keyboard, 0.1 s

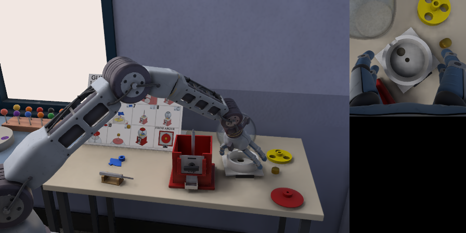R 246 673 1132, 31 87 39, 78 0 -63, 126, tips 19 -79 144, 18 79 144, -18 79 144, -18 -78 144. Base. Camera 728, -1 41 91, 100 1 0

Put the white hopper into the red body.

> d1 f4
